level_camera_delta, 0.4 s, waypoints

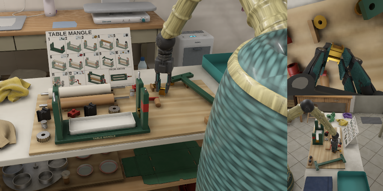R 105 652 1253, 0 100 0, 97 0 -26, 30. Base. Camera 706, 1 49 87, 100 -2 0

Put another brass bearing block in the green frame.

R457452465500449500490 B500500500
